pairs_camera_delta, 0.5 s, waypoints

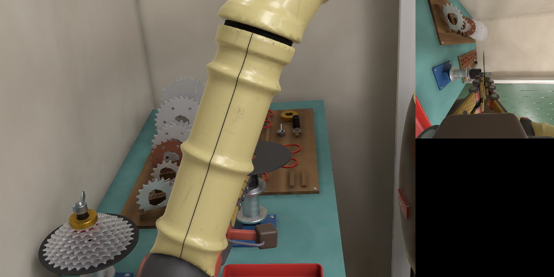R 41 59 862, 27 -35 89, -9 -94 -34, 1. Base. Camera 577, -12 -90 -43

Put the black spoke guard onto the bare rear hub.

position x=+2 y=+11 z=+3 rotation rx=+0.1 ry=+0.0 rz=-0.1 grip=-1 | base forward=+0 left=+1 turn_left=+0.0
